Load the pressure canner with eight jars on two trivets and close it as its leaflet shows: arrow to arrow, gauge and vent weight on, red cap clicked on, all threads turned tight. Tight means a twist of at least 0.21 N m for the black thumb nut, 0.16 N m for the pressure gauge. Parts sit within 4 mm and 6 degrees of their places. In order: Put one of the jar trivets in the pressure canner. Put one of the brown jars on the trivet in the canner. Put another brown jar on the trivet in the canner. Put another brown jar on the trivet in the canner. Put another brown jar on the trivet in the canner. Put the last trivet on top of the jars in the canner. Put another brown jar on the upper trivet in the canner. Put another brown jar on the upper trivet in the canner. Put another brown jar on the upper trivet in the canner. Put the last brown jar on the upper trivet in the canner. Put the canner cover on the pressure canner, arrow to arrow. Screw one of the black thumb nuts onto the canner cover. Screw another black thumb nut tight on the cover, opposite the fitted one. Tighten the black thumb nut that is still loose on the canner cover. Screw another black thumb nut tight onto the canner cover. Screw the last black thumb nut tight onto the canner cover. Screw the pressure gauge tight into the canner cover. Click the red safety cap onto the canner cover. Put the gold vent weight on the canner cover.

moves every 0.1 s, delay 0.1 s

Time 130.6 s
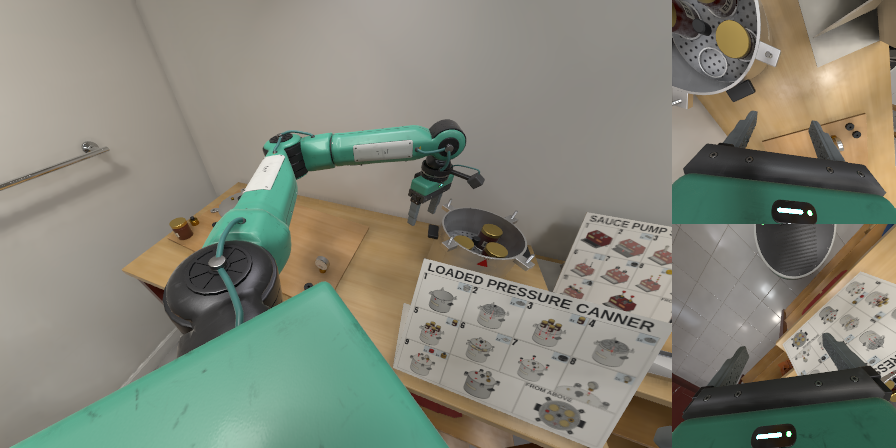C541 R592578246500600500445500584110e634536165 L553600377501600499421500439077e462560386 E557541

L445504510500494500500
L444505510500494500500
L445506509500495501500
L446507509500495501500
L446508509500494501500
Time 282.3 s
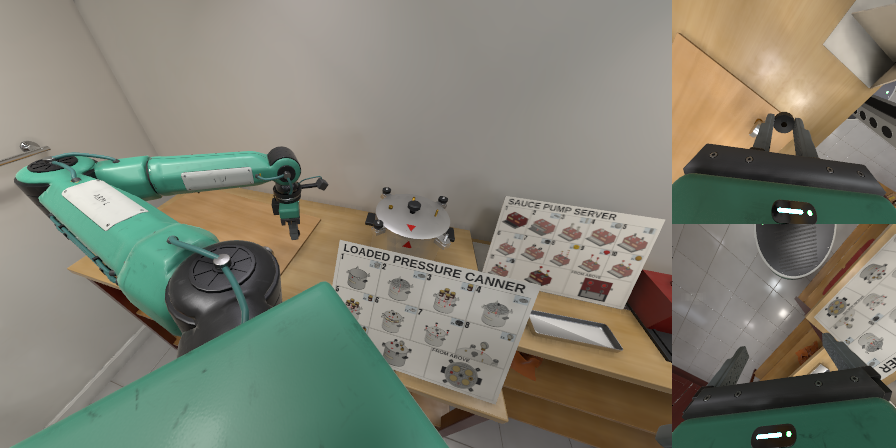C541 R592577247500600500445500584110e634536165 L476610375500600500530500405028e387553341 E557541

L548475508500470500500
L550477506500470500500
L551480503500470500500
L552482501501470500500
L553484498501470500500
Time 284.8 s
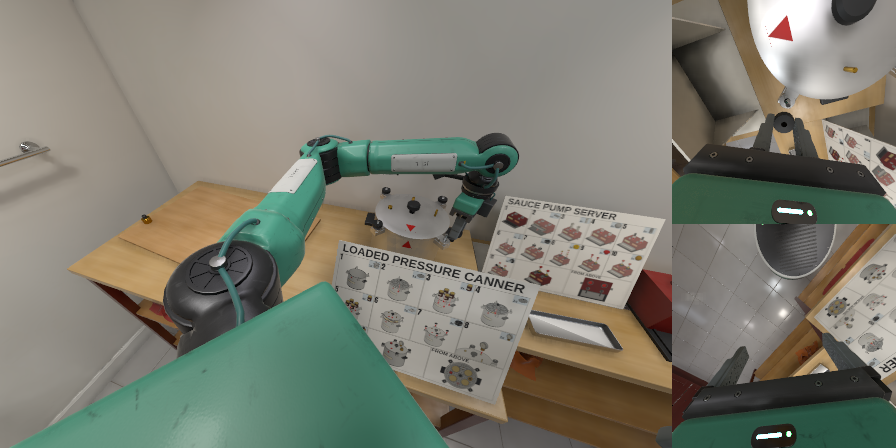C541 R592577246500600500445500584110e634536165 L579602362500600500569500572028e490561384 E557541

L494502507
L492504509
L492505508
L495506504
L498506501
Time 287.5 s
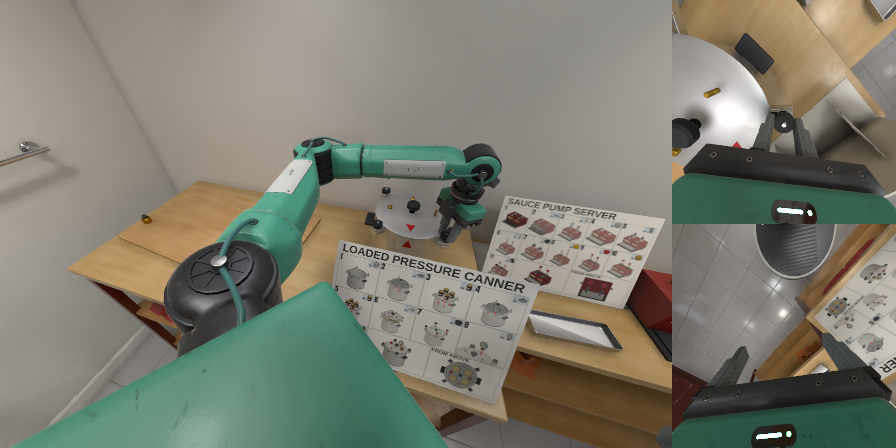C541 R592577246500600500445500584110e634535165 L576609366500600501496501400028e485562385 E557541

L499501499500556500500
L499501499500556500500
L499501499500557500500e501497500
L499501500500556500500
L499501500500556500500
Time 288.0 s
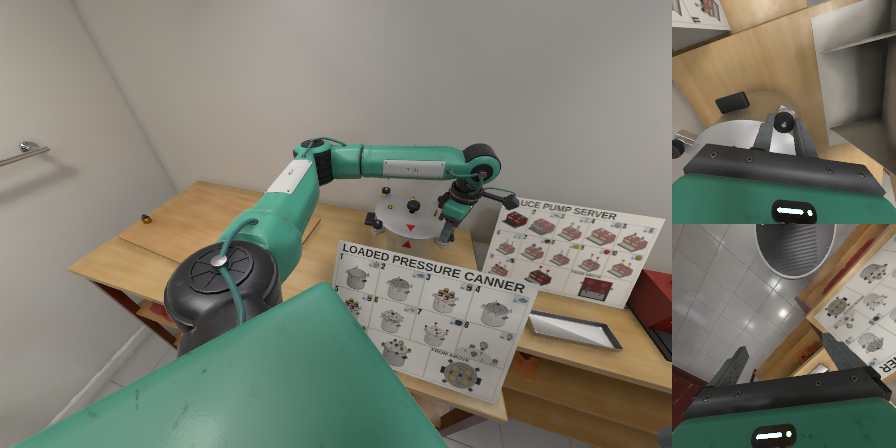C541 R592577246500600500445500584110e634536165 L576609366500600500418500443028e485562385 E557541

L499501500500556500500
L499501500500557500500
L499501500500557500500
L499501500500556499500
L500501500500556499500e501498500
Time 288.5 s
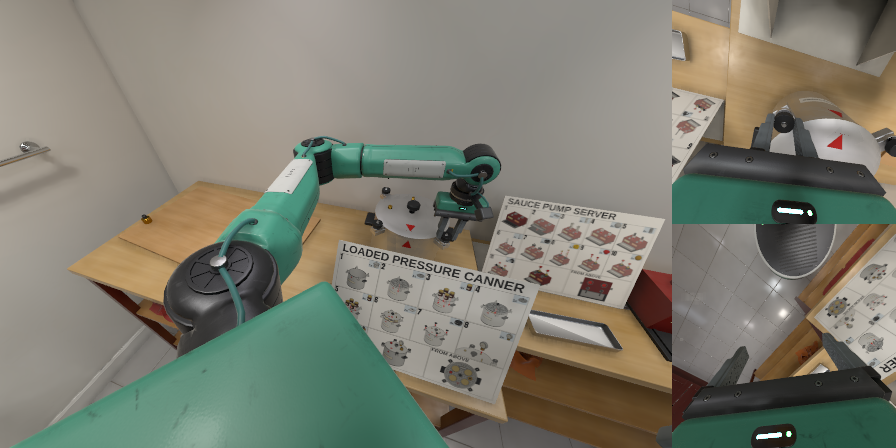C541 R592577246500600500445500584110e634536165 L576609366500600500413500549028e485562385 E557541

L500501500500557500500
L500501500500554500500
L500501500500540500500
L499501500500524500500
L499501500500512500500
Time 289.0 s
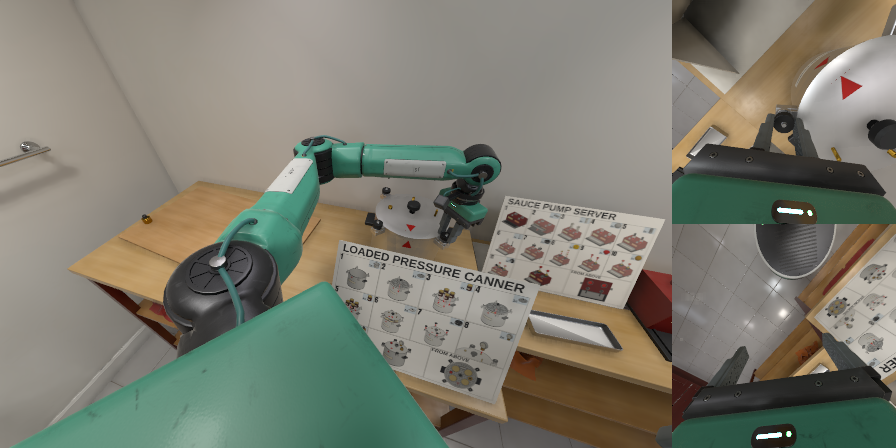C541 R592577246500600500445500584110e634536165 L576609366500600500472500596028e486562385 E557541

hold
hold
L500501500500500500510
L500501500500500500509
hold
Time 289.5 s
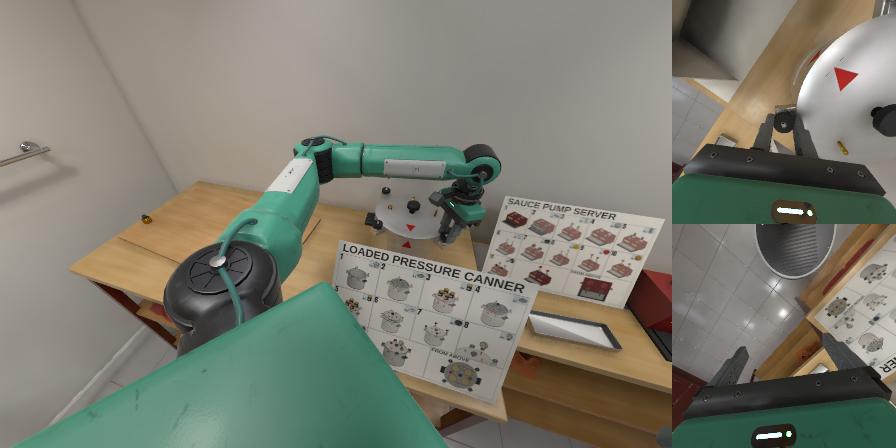C541 R592577246500600500445500584110e634536165 L576609366500600500478500598038e486562385 E557541

L499499499
L499499498500497500500
L499499499500485500500
L499499499500471500500
L499499499500456500500
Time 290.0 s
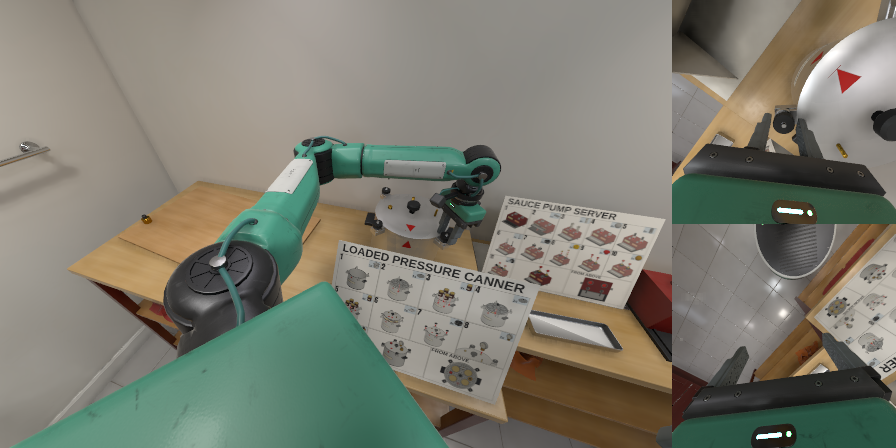C541 R592577246500600500445500584110e634536165 L576610366499600500464500593037e486562385 E557541

L499499499500445500500e501498500
L499498499500440500500
L499498499500440500500
L499499499500440500500
L499499499500439500500
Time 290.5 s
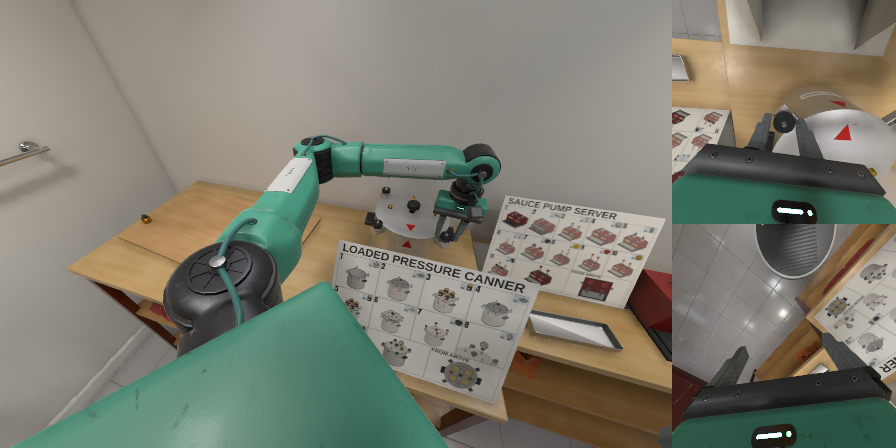C541 R592577246500600500445500584110e634535165 L576609366500600500400500508037e485562385 E557541

L499499499500439500500
L499499499500439500500
L499499499500440501500e504499499
L499499498500440501500
L500499498500439500500
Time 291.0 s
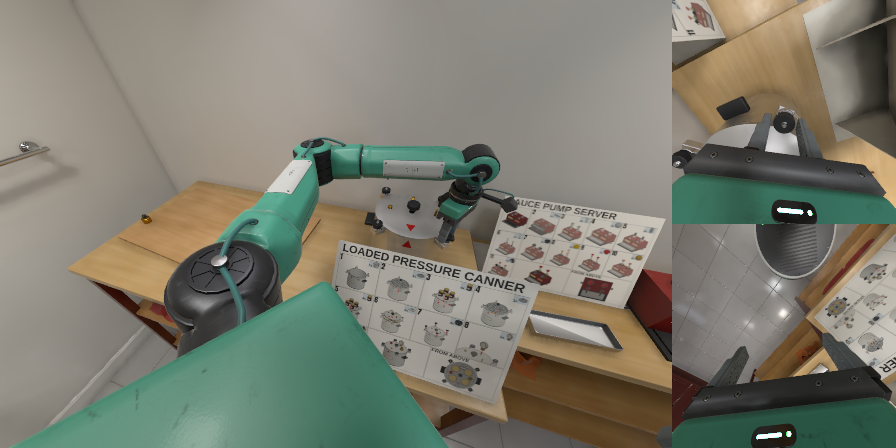C541 R592578246500600500445500584110e634536165 L576610366499600500439500420037e485563384 E557541

L499499499500439500500
L499498500500440500500
L499499499501440500500e502500500
L500499499501439501500
L500498499500439501500
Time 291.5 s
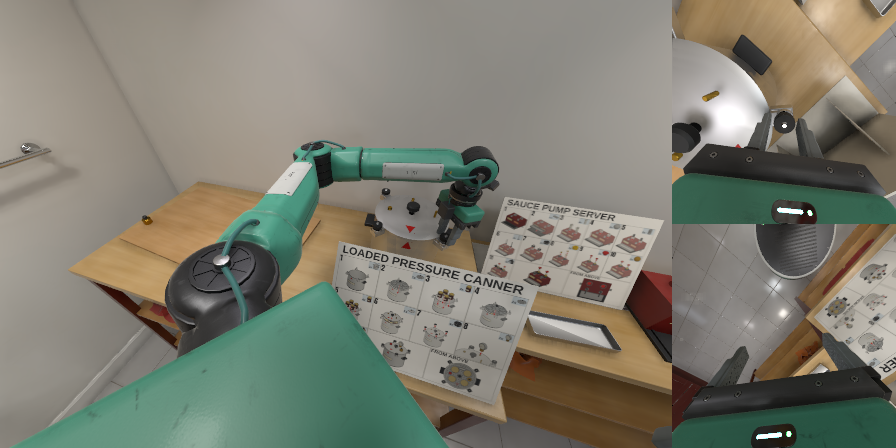C541 R592577246500600500445500584110e634536165 L576610366500600500545500410037e486563384 E557541

L500498499500440500500
L499499499500440500500e501498500
L499499499500440500500
L500498499500439500500
L500499499500439501500
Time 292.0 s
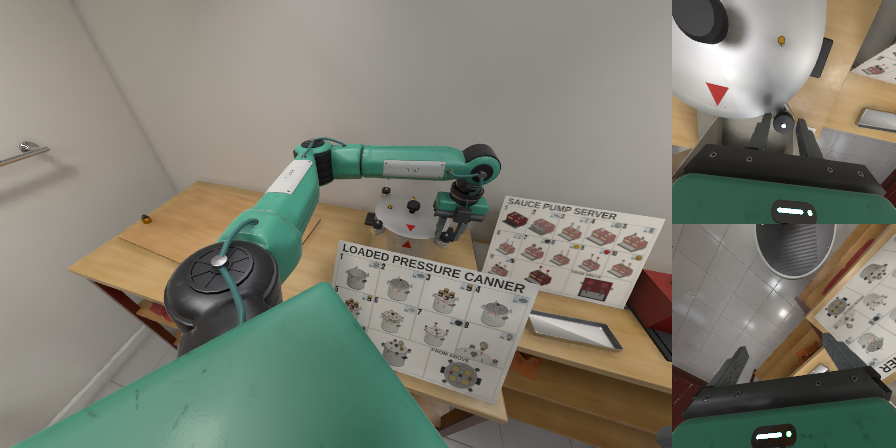C541 R592577246500600500445500584110e634535165 L576609366500600500600500500037e486563384 E557541

L500499500500442501500
L499499500500458500500
L499499499500475500485
L499499499500488500500
hold
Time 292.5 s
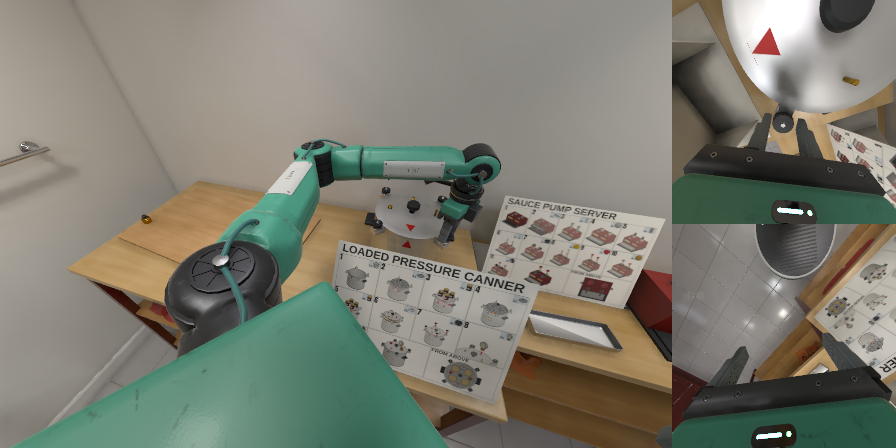C541 R592577246500600500445500584110e634535165 L576609366500600500572500569029e486564384 E557541

hold
L500499499501503500500
L500499499501515500492
L500499499500530499500
L500499499500545499500
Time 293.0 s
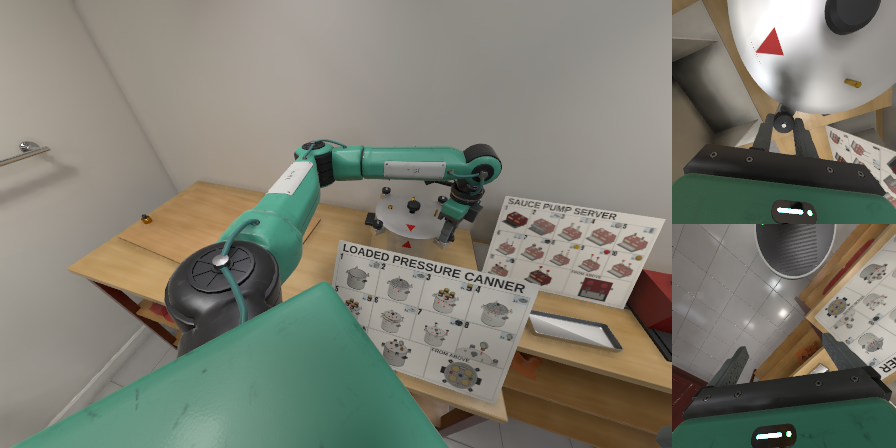C541 R592577246500600500445500584110e634536165 L576609366499600500584500554029e486564384 E557541

L500499499500555499500e501497500
L500499499500560499500
L500499499500561499500
L500499499500561499500
L500499499500561499500
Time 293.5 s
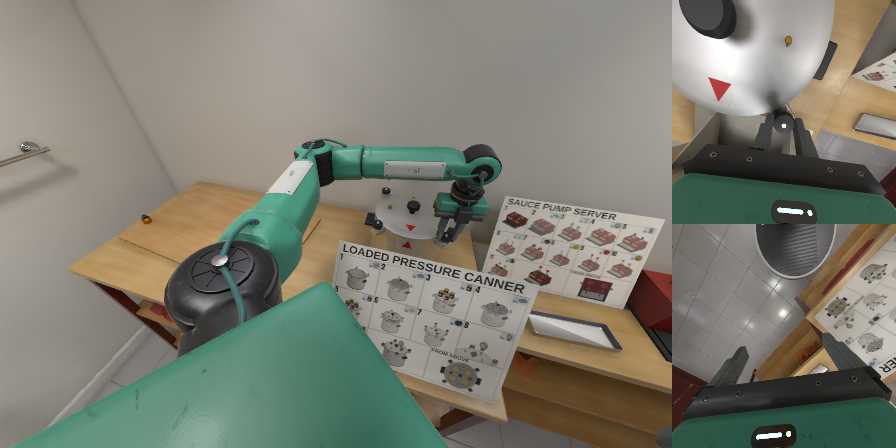C541 R592577246500600500445500584110e634536165 L576609366499600500593501462029e486563384 E557541

L499499499500560499500
L499499499499560499500e501497500
L499499499499560499500
L499499499499561499500
L499499499499561499500
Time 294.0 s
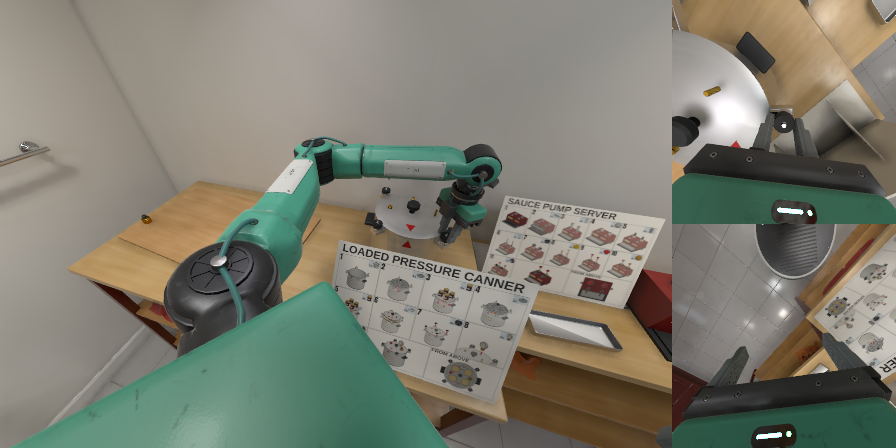C541 R592577246500600500445500584110e634535165 L576609366499600501508501400029e486562385 E557541

L499499499499561499500
L499499499499560500500
L499499499500560500500e501497500
L499499500500561500500
L499499500500561500500
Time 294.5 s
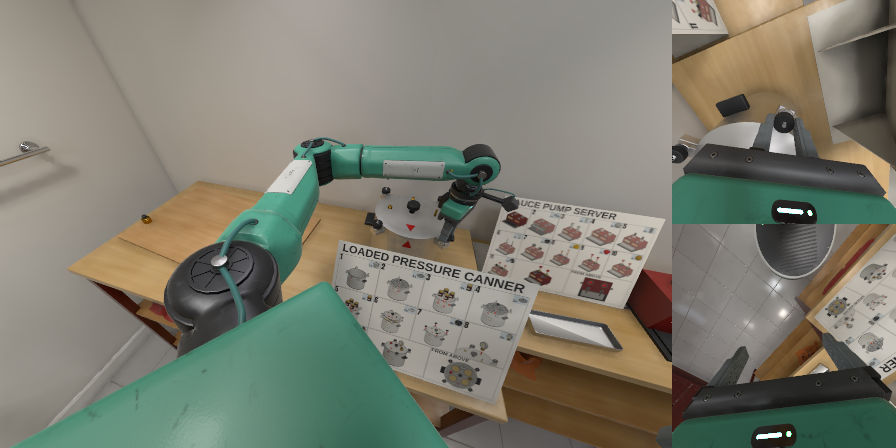C541 R592577246500600500445500584110e634536165 L576609366500600500414500449029e485562385 E557541

L499499500500561500500
L499499500500560500500
L500499500500560500500
L500499500500561500500e501498500
L500499500500561499500
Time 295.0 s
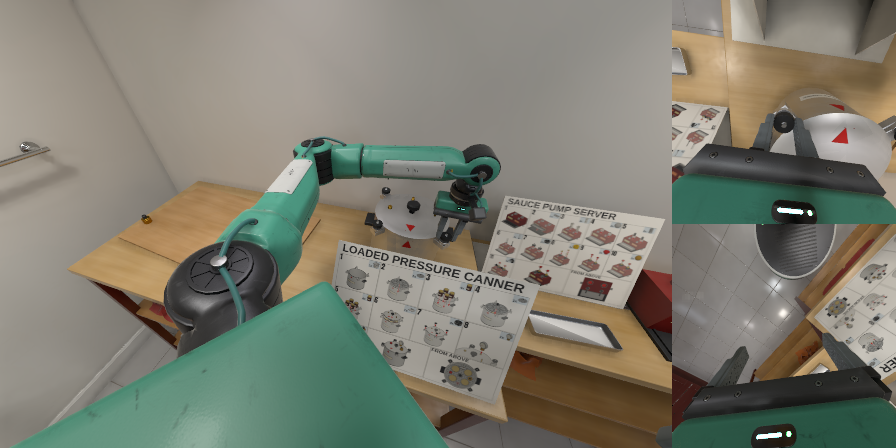C541 R592577246500600500445500584110e634536165 L576609366500600500416500554029e486562385 E557541

L500499500500558499500
L500499500500543499500
L500499500500525499500
L500499500500511499500
hold
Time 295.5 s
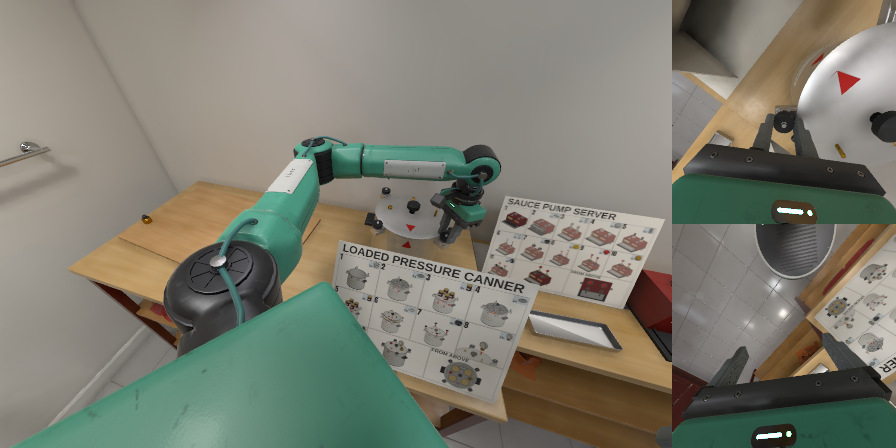C541 R592577246500600500445500584110e634536165 L576609366500600501478499598029e486562385 E557541

hold
L500499500500500500510
L500499500500500500508
hold
L499499499
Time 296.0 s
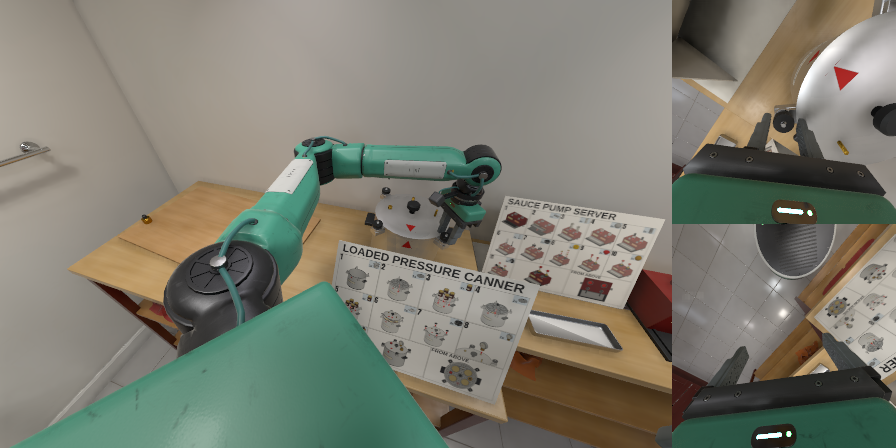C541 R592577246500600500445500584110e634536165 L576610366499600500479499598037e486562384 E557541

L499499499500497499500
L499499499500485500500
L499499499500471500500
L499499499500456500500e501498500
L499499499500445500500
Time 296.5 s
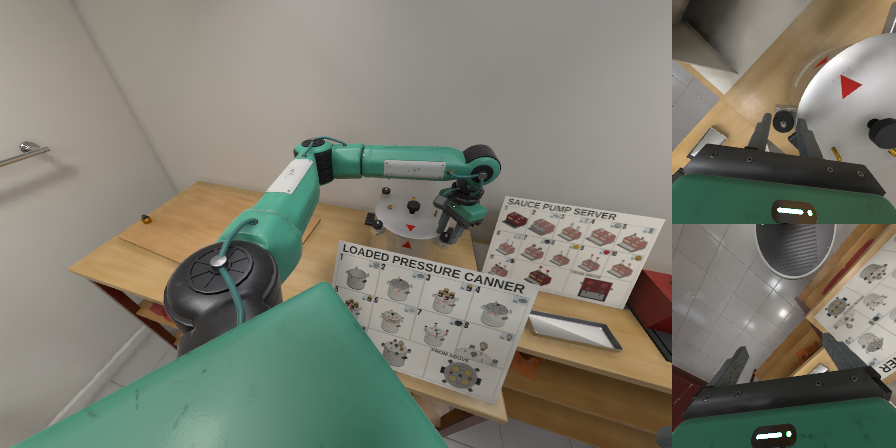C541 R592577246500600500445500584110e634536165 L576610366500600500451500587037e485562385 E557541

L499498499500440500500
L499499498500440500500
L499499499500440500500
L499499499500439500500
L499499499500439500500e501498500
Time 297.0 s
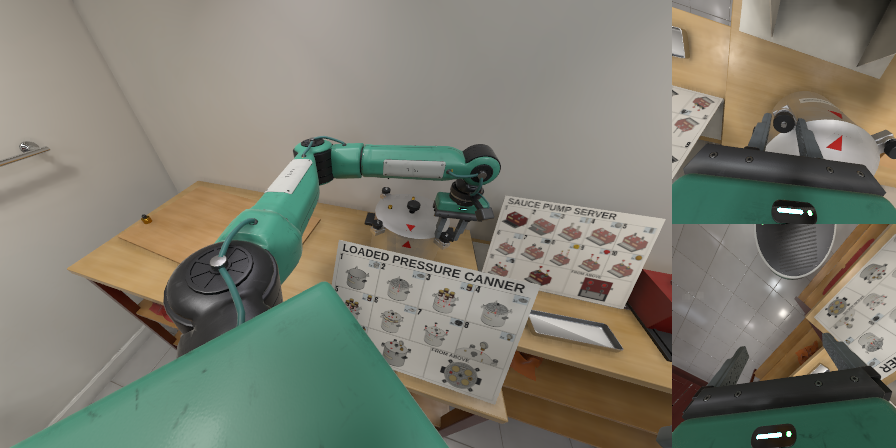C541 R592577246500600500445500584110e634535165 L576609366500600500400500497037e485562385 E557541

L499500498500439500500
L499499499500440500500
L500499499500440500500
L500499499500440500500
L499499499500440500500
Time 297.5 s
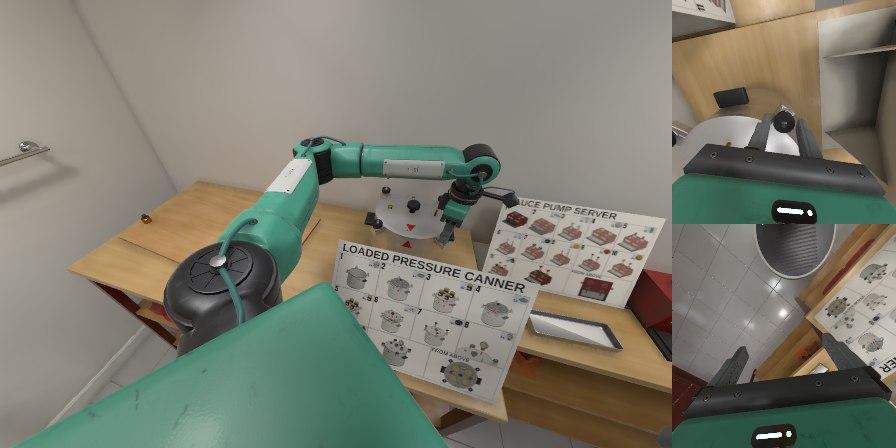C541 R592577246500600500445500584110e634535165 L576609366500600500459500409037e485562384 E557541

L499499499500440500500
L499499499500439501500e504500499
L500499499500439501500
L500499499500440500500
L500499499500440500500
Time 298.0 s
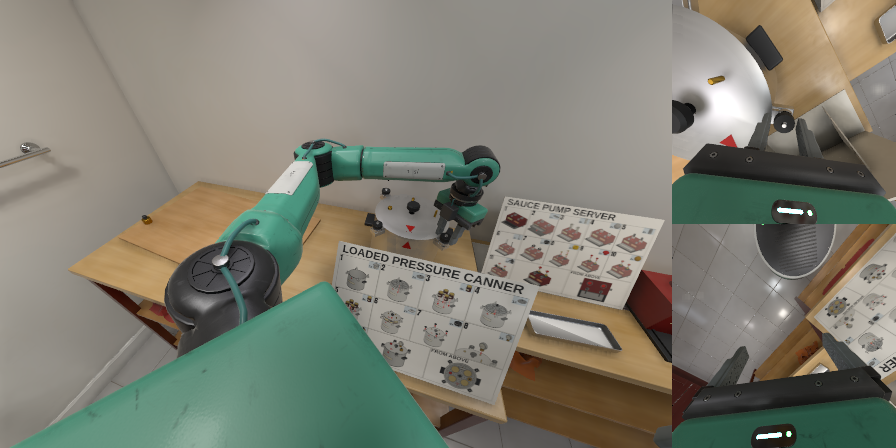C541 R592578246500600500445500584110e634536165 L576610366500600500571500430037e486564384 E557541

L499499499500439500500e502498500
L499499499500439500500
L499498499500440501500
L500498499500440501500
L500500499500442501500
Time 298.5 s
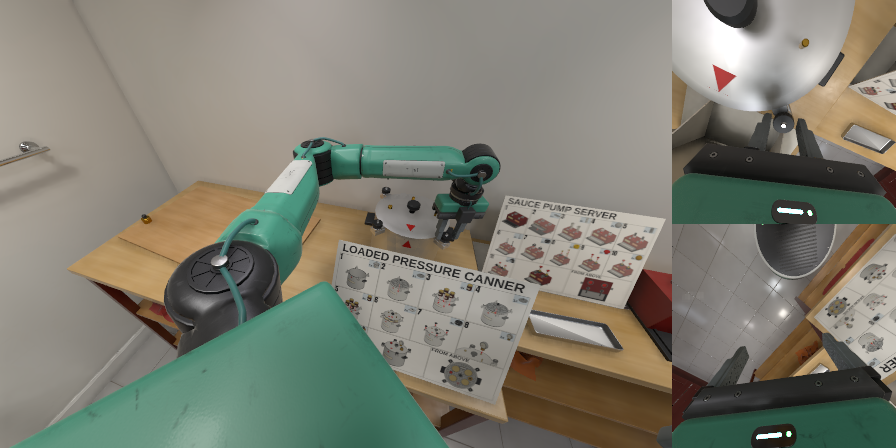C541 R592577246500600500445500584110e634535165 L576609366500600500598500522037e486563384 E557541

L499499500500457500500
L499499500500475500485
L499499499500489500500
hold
hold
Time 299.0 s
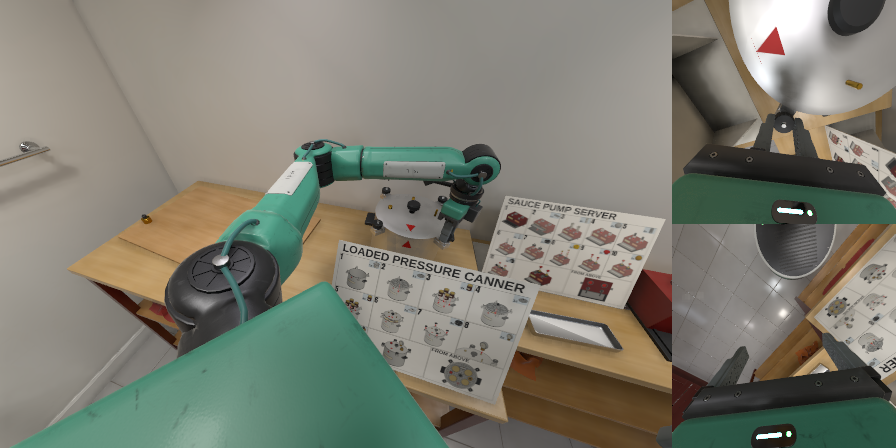C541 R592577246500600500445500584110e634536165 L576609366500600500571500570027e486564384 E557541

L500499500501503500500
L500499499501515500494
L500499499500529500500
L500499499500544499500
L500499499500555499500
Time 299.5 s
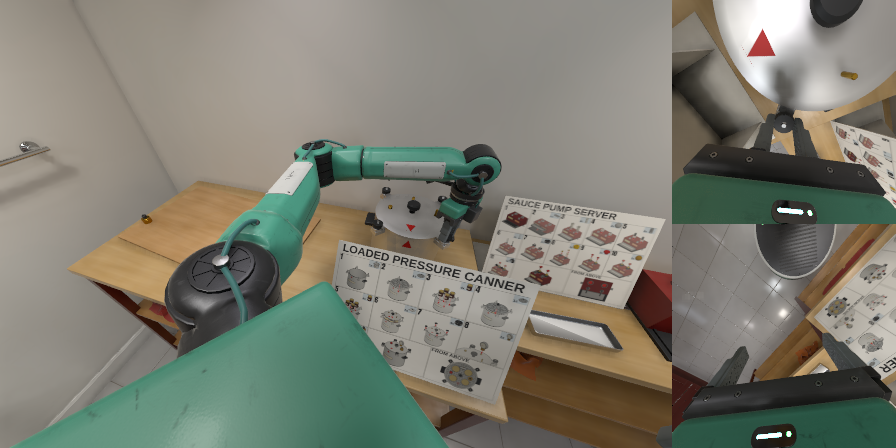C541 R592577246500600500445500584110e634536165 L576609366500600500592500538027e486564384 E557541

L500499499500560499500e501497500
L500499499500561499500
L500499499500561499500
L500499499500561499500
L499499499500561499500
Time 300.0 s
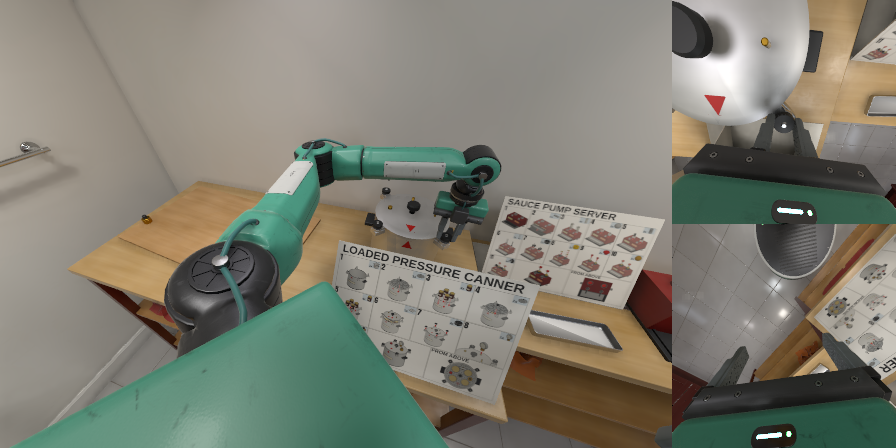C541 R592577246500600500445500584110e634536165 L576610366499600500575501434027e486564384 E557541

L499499499500560499500e501497500
L499499499499560499500
L499500499499561499500
L499500499499561499500
L499500499499561499500
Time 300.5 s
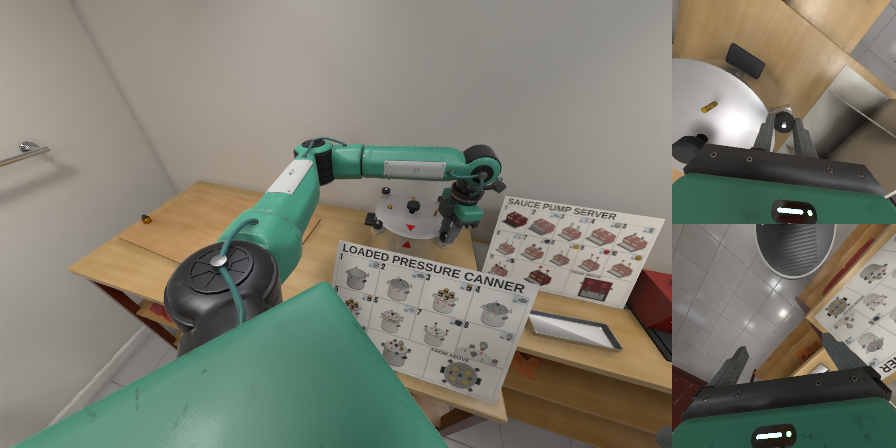C541 R592577246500600500445500584110e634536165 L576610366500600501475501403027e486563385 E557541

L499500499499561499500
L499500499499560500500e501498500
L499500500500561500500
L499500500500560500500
L499500500500561500500
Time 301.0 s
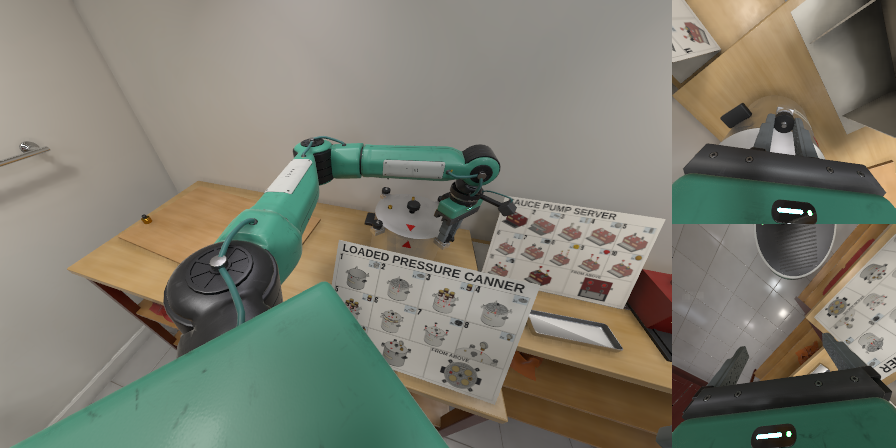C541 R592577246500600500445500584110e634536165 L576609366500600500405500470027e485562385 E557541

L500500500500560500500
L500500500500560500500e502497500
L500500500500560500500
L500500500500561500500
L500500500500558499500
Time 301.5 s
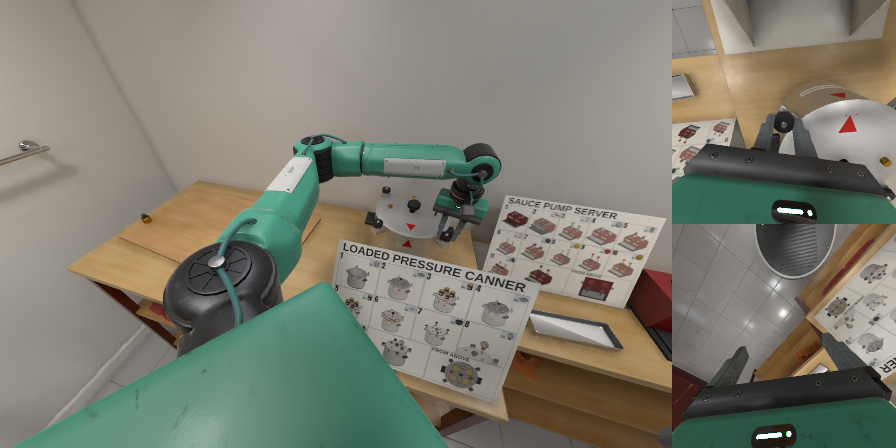C541 R592576246500600500445500584110e634535165 L576609366500600500430500571027e486561385 E557541

L500500500500543499500
L500499500500525500500
L500499500500511500500
L500499500500504499500
hold
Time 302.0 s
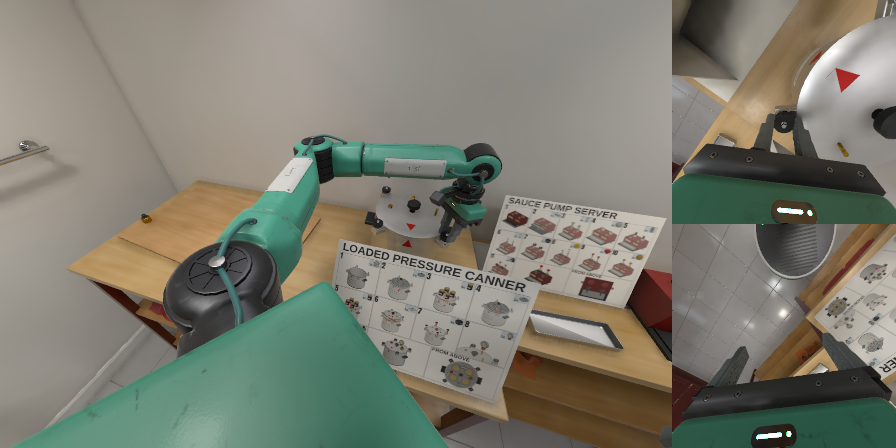C541 R592576246500600500445500584110e634535165 L576609366499600500479500598027e486561385 E557541

hold
L500499500500499500510
hold
hold
L499499499
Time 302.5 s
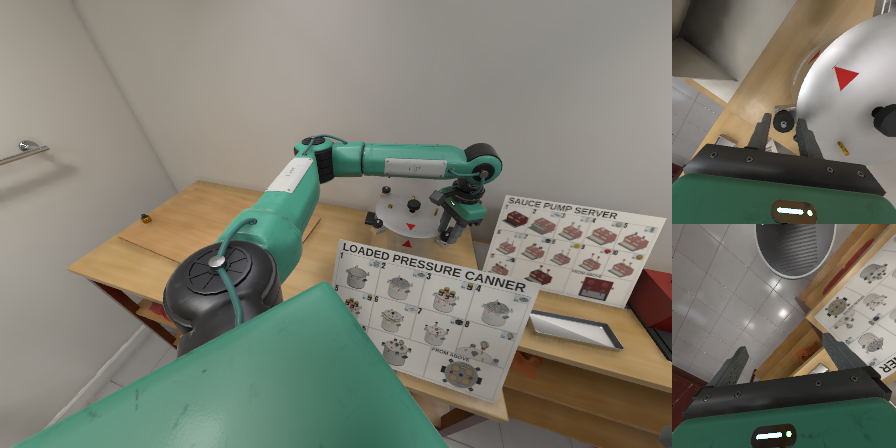C541 R592576246500600500445500584110e633535165 L576609366499600500478500598037e486561384 E557541

L499499499500498499500
L499499499500486499500
L499499499500470500500
L499499499500455500500e501497500
L499499499500446500500
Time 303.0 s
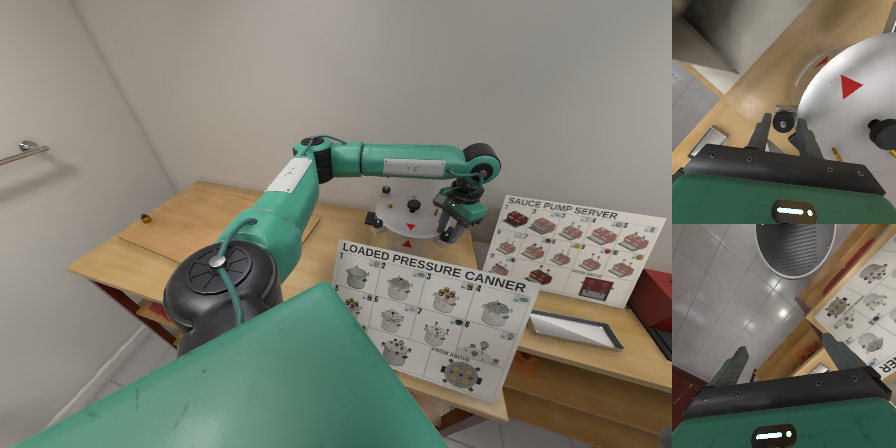C541 R592576246500600500445500584110e634535165 L576609366500600500450500587037e485561385 E557541

L499499499500441500500
L499499499500440500500
L499499499500439501500
L499499498500439501500
L500499498500439500500
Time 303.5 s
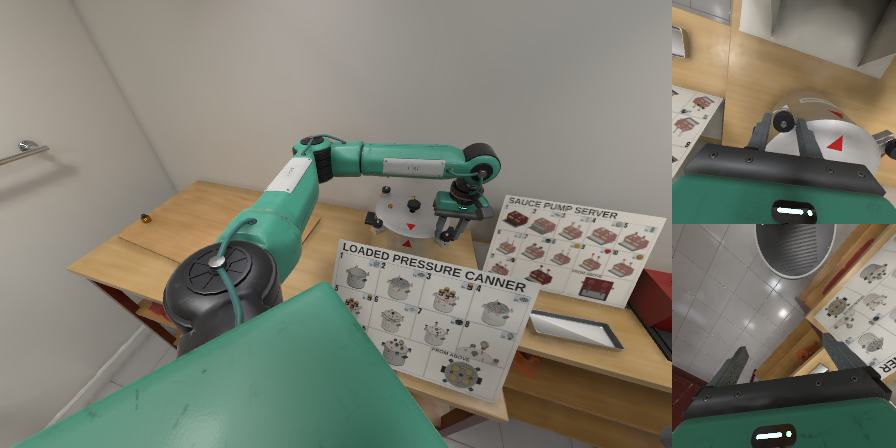C541 R592576246500600500445500584110e634535165 L576609366499600500400499497037e486561385 E557541

L499499499500439500500
L499499499500440500500e500498500
L499499499500440500500
L500498499500440500500
L500499499500439500500
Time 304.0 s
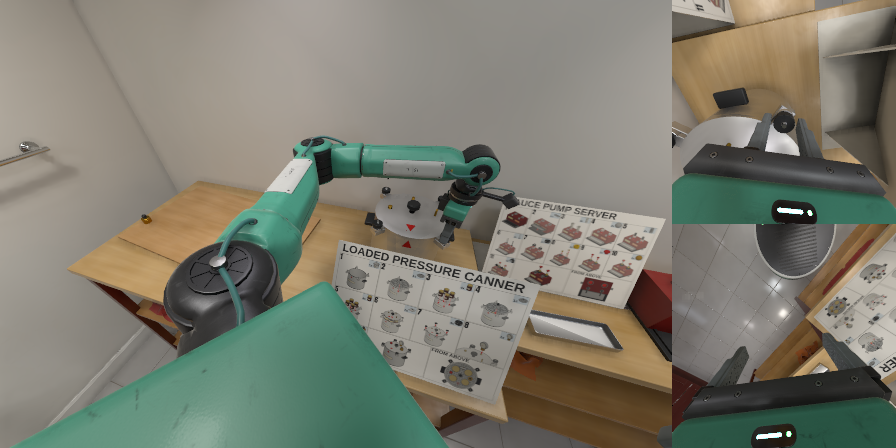C541 R592577246500600500445500584110e634536165 L576610366500600500468500405037e485562385 E557541

L500499499500439500500
L499500499500440501500
L499499499500439501500
L499499499501439500500
L500499499501439500500e501498500
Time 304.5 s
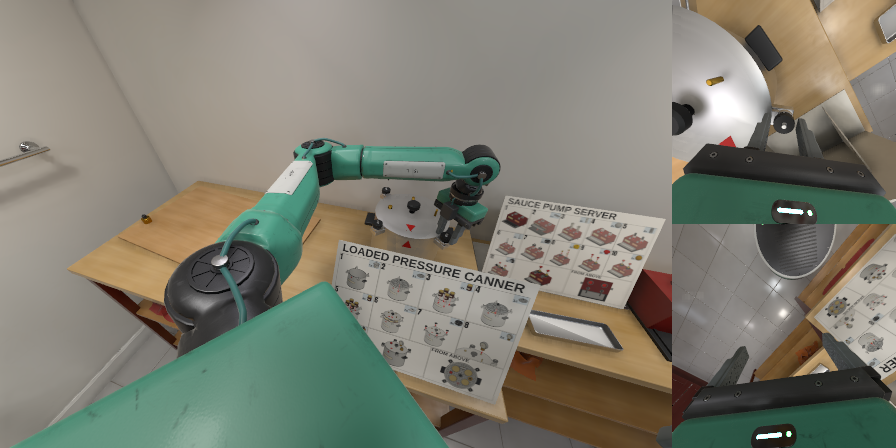C541 R592577246500600500445500584110e634535165 L576610366500600500563500422037e485564384 E557541

L500499499500440500500
L500498499500439500500
L499499499500439501500
L499499499500440501500
L499499500500443500500
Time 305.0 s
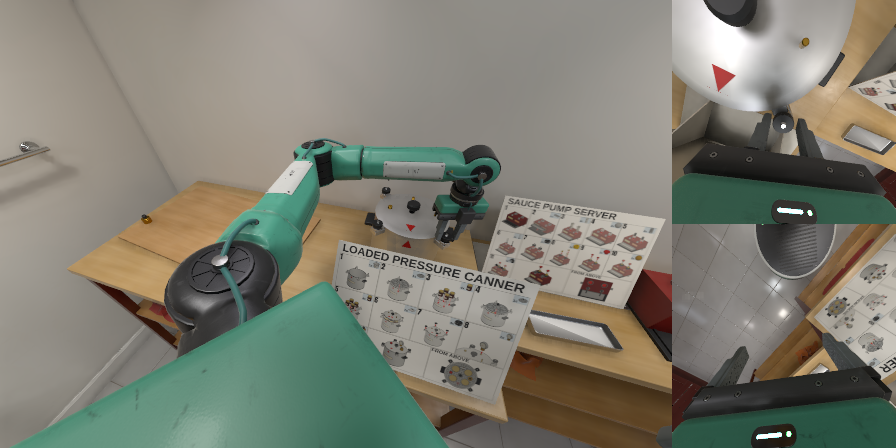C541 R592577246500600500445500584110e634535165 L576610366500600500597500522037e486564384 E557541

L499499500500458500500
L499499499500475500485
L500499498500488500500
hold
hold
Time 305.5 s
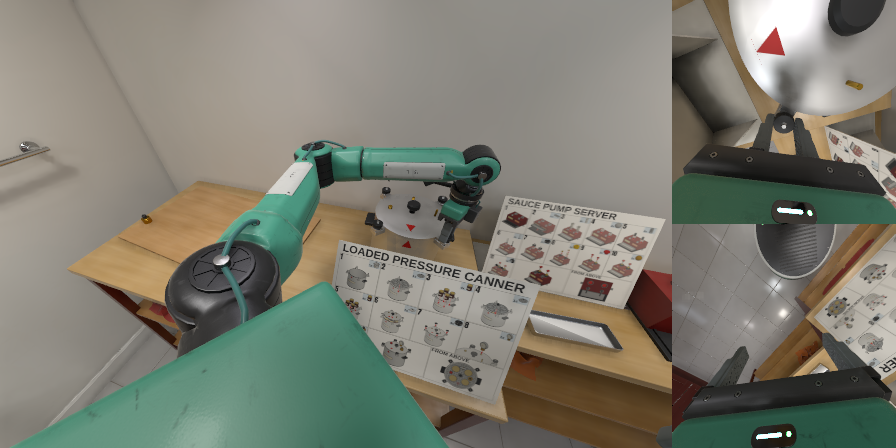C541 R592577246500600500445500584110e634536165 L576610366500600500571500570029e486565384 E557541

L500499499500503500500
L500499499500515500493
L500499499500530500500e501497500
L500499499500544499500
L500499499500553499500
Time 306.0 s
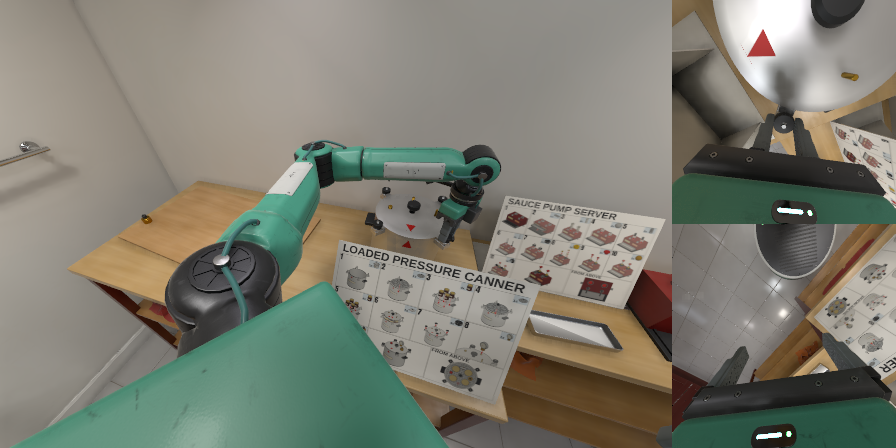C541 R592577246500600500445500584110e634536165 L576610366500600500588500547029e486564384 E557541

L500499499500557499500
L500499499500557499500
L500499499500557499500
L500499499500557499500e501498500
L499499499500558499500
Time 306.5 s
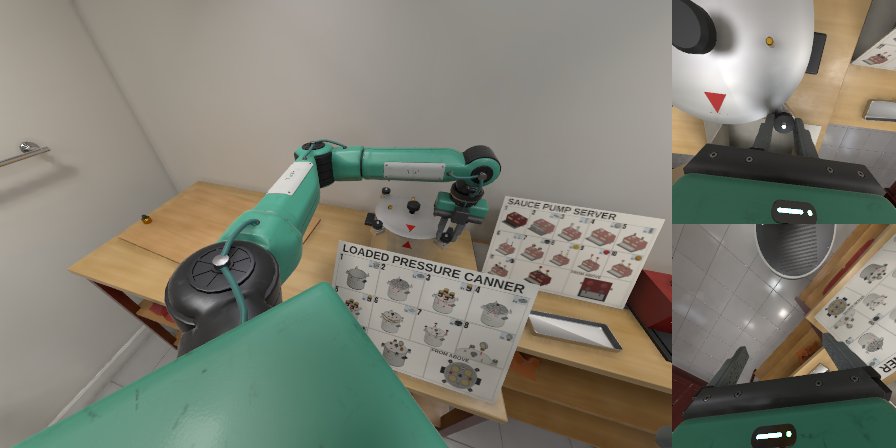C541 R592577246500600500445500584110e634536165 L576610366499600501586501448029e486564384 E557541

L499499499499558499500
L499499499499557499500
L499499499499557500500
L499499499500558500500e502496500
L499499499500558500500
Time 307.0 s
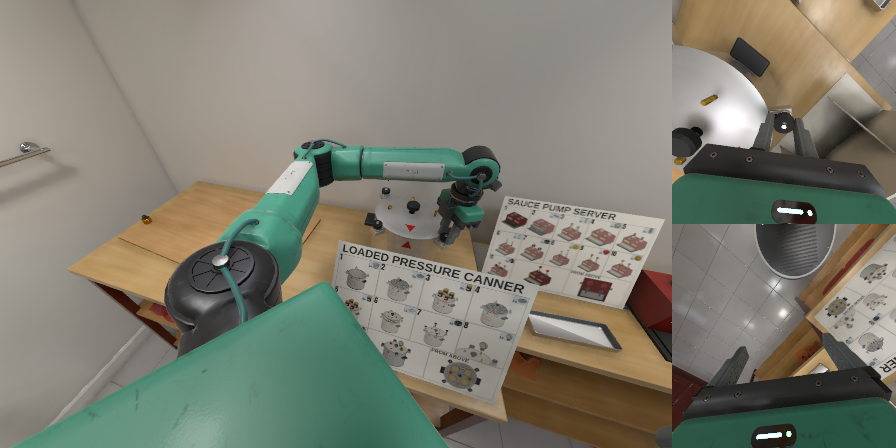C541 R592577246500600500445500584110e634536165 L576610366500600501498501400028e486563384 E557541

L499499499500557500500
L499499500499557500500
L499499500499558500500
L499499500500558500500
L499499500500558500500
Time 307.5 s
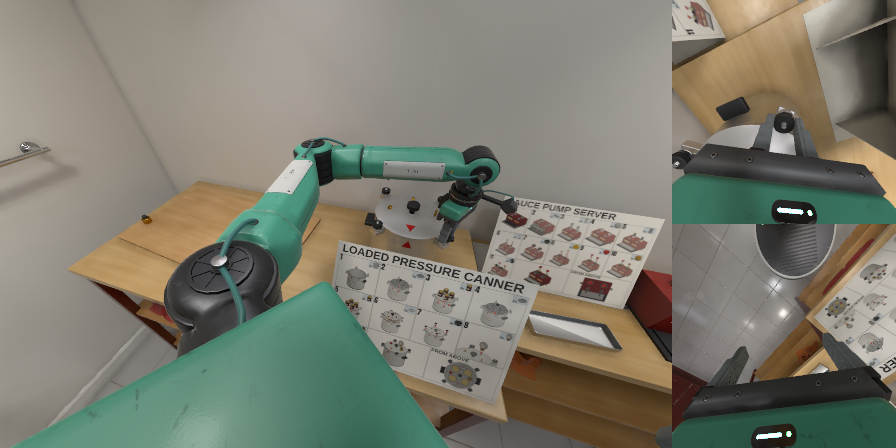C541 R592577246500600500445500584110e634536165 L576610366500600500412500452028e485563385 E557541

L499500500500558499500e501497500
L500500499500559499500
L499499499500559500500
L499499499500558500500
L499499499500556500500
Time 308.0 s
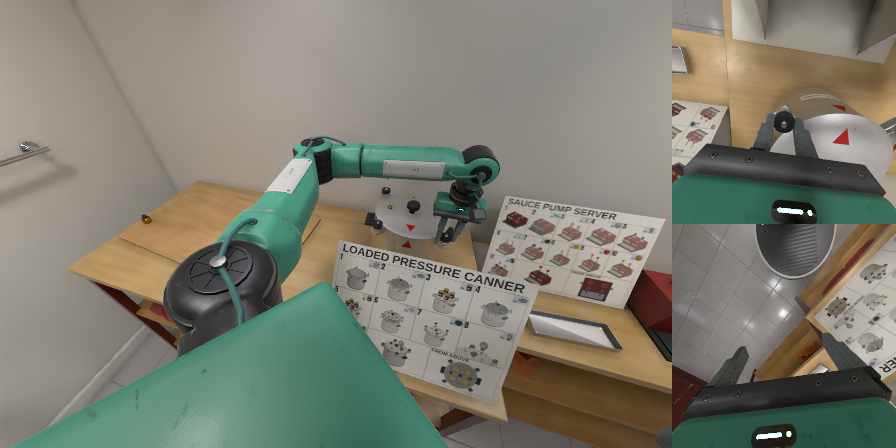C541 R592577246500600500445500584110e633536165 L576610366500600500415500552030e485562385 E557541

L499499499500542500500
L499499499500526500500
L499499499500512500492
L499499499500504500504
hold
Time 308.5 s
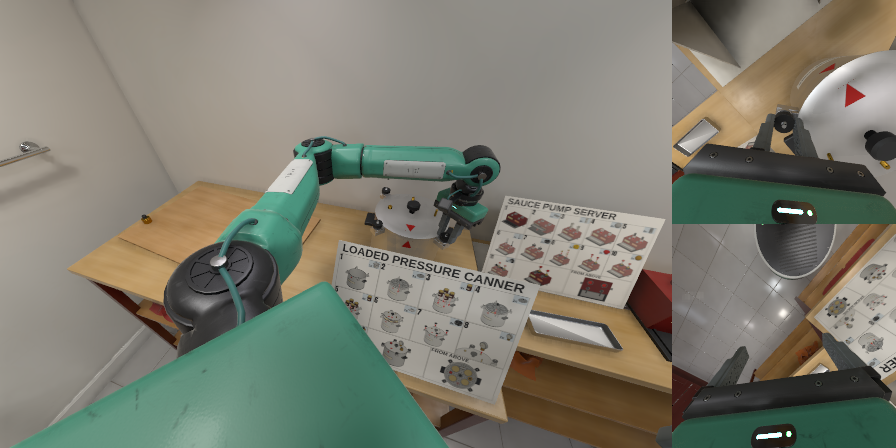C541 R592577246500600500445500584110e634536165 L576610366500600500453500588027e486562385 E557541

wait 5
L498499500
hold
hold
hold
L498499499500515500500
L498499499500527500500
L498499500500522500500
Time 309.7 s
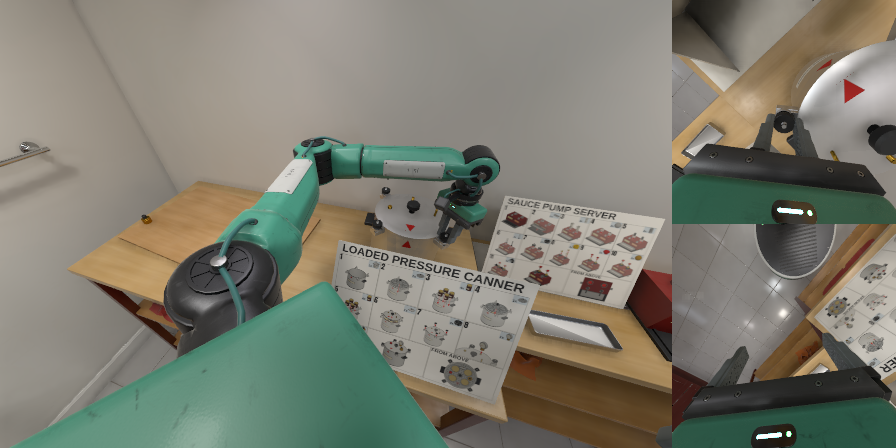C541 R592577246500600500445500584110e634536165 L576610366500600500474500597029e485562385 E557541

L499499500
hold
hold
L499499500501502499516
hold
L499499500500501500500
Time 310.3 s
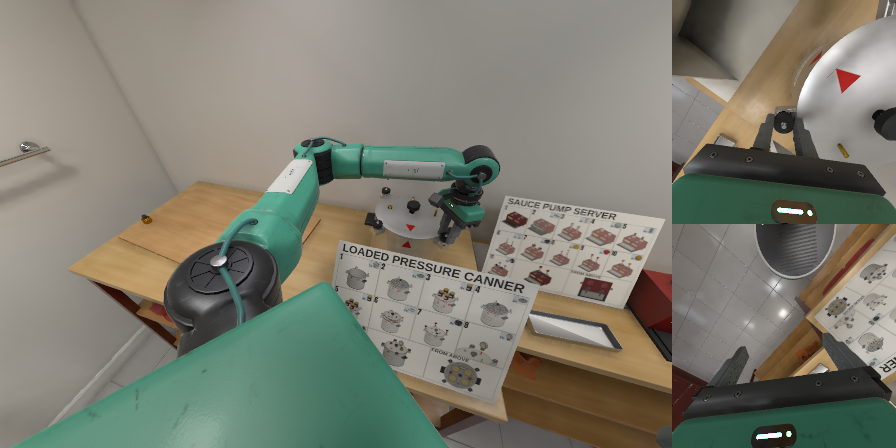C541 R592577246500600500445500584110e634536165 L576610366500600500478500597045e485562385 E557541

hold
L500496499
L499490499e502493500
L495480499501498500500
L488468500501496500500
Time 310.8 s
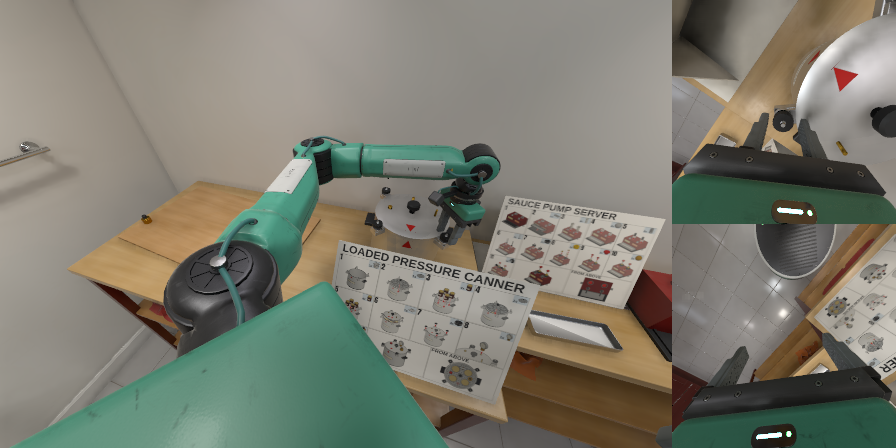C541 R592577246500600500445500584110e634536165 L576608366500600500478500597044e485560385 E557541

L477467502500487500528
L465473505500473500500
L456484506500464500500
L451491506500461500500
L449497506499461501500
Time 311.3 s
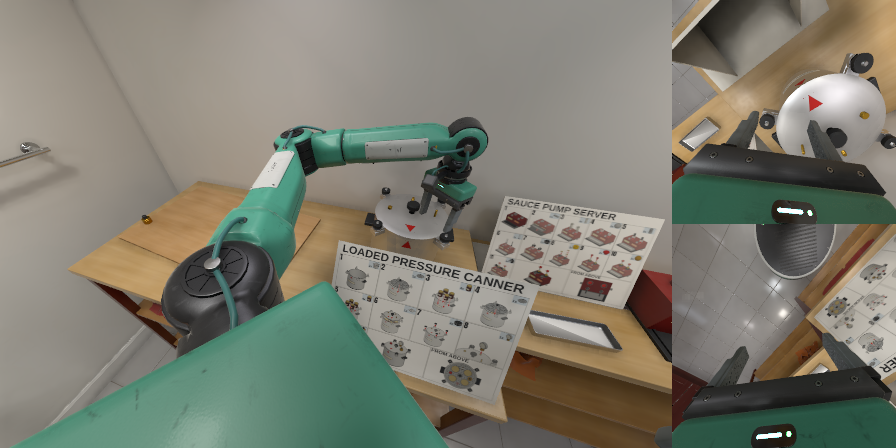C541 R592577246500600500445500584110e634536165 L560595368500600501440500580072e467557386 E557541

L449499505499461501500
L451499505500461500500
L451499506500461500500
L450501506500461501500
L450503505500461501500
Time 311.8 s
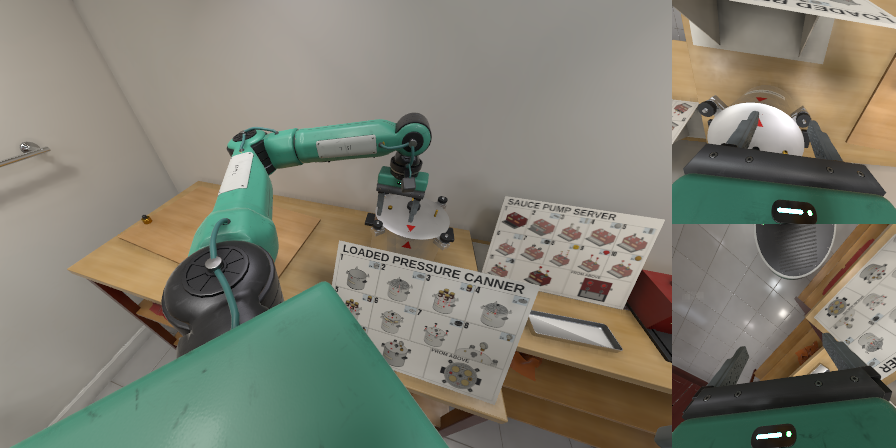C541 R592577246500600500445500584110e634536165 L531595372500600500401500513072e440557381 E557541

L451505505500461501500
L452507505500461500500
L452509505500462500500
L452511505500461500500e454500474
L453512505500461500500e457501471
